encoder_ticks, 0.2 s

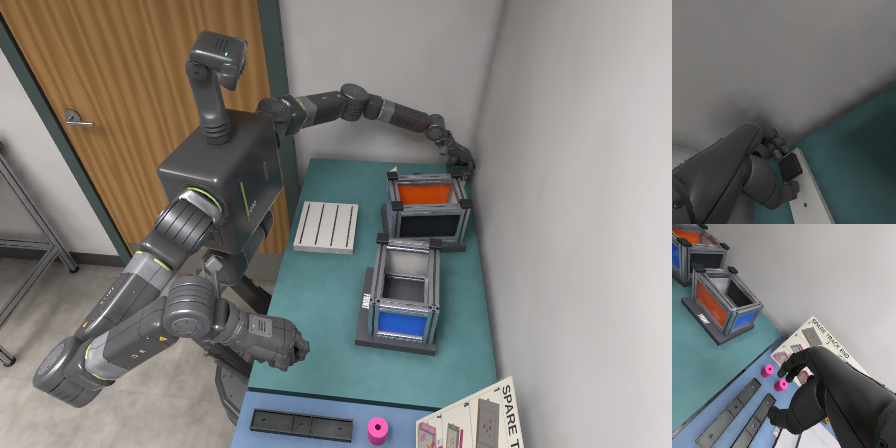R joints 144 104 -109 124 100 -87 1, 298 -399 1173, 0 0 -100, 91 42 0, 43, tips 15 18 124, 24 75 126, 6 76 125, -10 40 66, -22 39 59. L joints 62 63 -79 51 86 -33 6, 535 608 880, 2 0 -100, -96 -29 -1, 39, tips 15 -20 124, 24 -75 125, 6 -73 125, -10 -40 66, -22 -39 60. Torso joints 366. Base. Camera 548 -735 1904, -25 67 -70, 95 32 -3
3692,3230,805,3463,3184,1054,2056,43,15,18,124,24,75,126,6,76,125,-10,40,66,-22,39,59,2748,2769,1153,2629,3027,1670,2113,39,15,-20,124,24,-75,125,6,-73,125,-10,-40,66,-22,-39,60,366,0,0,2048

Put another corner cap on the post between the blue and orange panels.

3691,3228,803,3462,3183,1056,2056,43,15,18,124,24,76,126,6,76,125,-10,40,66,-21,39,58,2752,2758,1156,2614,3036,1662,2099,34,15,-24,124,24,-71,125,6,-70,125,-10,-40,66,-21,-39,60,366,0,0,2048
